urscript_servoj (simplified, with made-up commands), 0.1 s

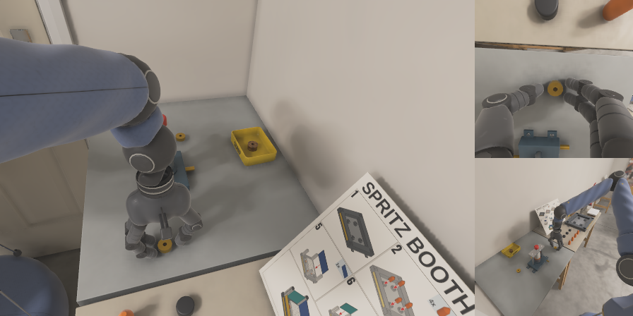R joints 22 121 -37 129 -63 15 -23, 382 -661 26, 0 0 -100, -76 65 0, 38, tips 0 -31 175, 15 30 177, -15 30 177. Torso joints 514. Base. Camera 168 -924 578, 65 35 -68, 54 -84 8
servoj([0.3853, 2.1204, -0.6508, 2.2556, -1.0945, 0.2564, -0.3986])
rq_move(191)
set_thumb([0.000, -0.031, 0.175])
set_index([0.015, 0.030, 0.177])
set_middle([-0.015, 0.030, 0.177])
set_torso([0.514])
set_base([0.000, 0.000, 0.0000])

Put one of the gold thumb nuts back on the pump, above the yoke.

servoj([0.3874, 2.1188, -0.6568, 2.2582, -1.0895, 0.2452, -0.3974])
rq_move(198)
set_thumb([0.000, -0.029, 0.176])
set_index([0.015, 0.027, 0.178])
set_middle([-0.015, 0.027, 0.178])
set_base([0.000, 0.000, 0.0003])
